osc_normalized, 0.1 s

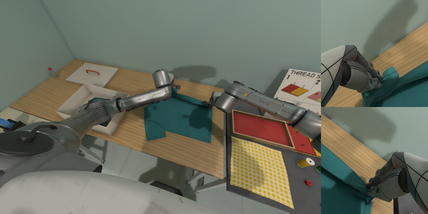R 706 -138 38, 17 0 -98, 98 0 17, 0, tips 17 43 135, 26 54 136, 9 57 136, -11 52 132. L 708 144 101, 17 0 -98, -98 0 -17, 0, tips 18 -46 135, 26 -56 136, 3 -53 135, -11 -51 131. Base. Head 18 52. Camera 128 23 655, 58 19 -79, 31 -95 0

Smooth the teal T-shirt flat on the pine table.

[-0.005, 0.000, 0.009, -0.002, -0.014, 0.000, 1.00, 0.000, 0.000, 0.000, 0.000, 0.000, 0.000, 0.000, 0.000, 0.000, 0.000, 0.000, 0.000, -0.009, 0.001, 0.007, 0.007, -0.019, 0.000, 1.00, 0.000, 0.000, 0.000, 0.000, 0.000, 0.000, 0.000, 0.000, 0.000, 0.000, 0.000, 0.000, 0.000, 0.000, 0.000, 0.000, 0.000]
